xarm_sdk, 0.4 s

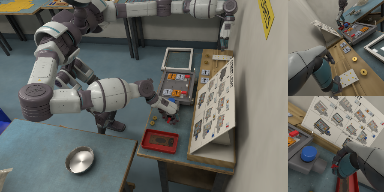R 751 -265 877, 0 0 -100, 100 4 0, 8, tips 23 44 153, 35 72 155, 8 72 154. L 919 362 942, 3 -4 -100, -14 99 -4, 31, tips 23 -22 136, 24 -94 137, 9 -54 93. Base. Camera 995 -906 1769, -35 61 -71, 91 39 -12
right.set_servo_cartesian([751.0, -264.6, 876.6, 180.0, 0.1, 92.4])
right.set_gripper_position(57)
right.move_thumb(22.6, 43.8, 152.8)
right.move_index(34.7, 72.2, 155.0)
right.move_middle(8.3, 72.3, 154.4)
left.set_servo_cartesian([918.5, 361.8, 942.2, -177.7, 1.4, -171.6])
left.set_gripper_position(224)
left.move_thumb(23.4, -22.3, 136.0)
left.move_index(24.0, -93.9, 137.5)
left.move_middle(8.6, -54.2, 93.0)
base.move(0.0, 0.0, 0.0)

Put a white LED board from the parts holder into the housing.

right.set_servo_cartesian([751.4, -264.8, 876.3, 180.0, 0.1, 92.5])
right.set_gripper_position(0)
right.move_thumb(26.9, 69.8, 142.8)
right.move_index(30.9, 57.5, 149.4)
right.move_middle(8.0, 62.9, 150.3)
left.set_servo_cartesian([923.3, 375.1, 883.3, -178.2, 0.4, -171.7])
left.set_gripper_position(225)
left.move_thumb(23.5, -22.5, 136.4)
left.move_index(24.0, -93.6, 137.7)
left.move_middle(8.6, -54.2, 93.2)
base.move(-0.1, 0.1, 0.0)
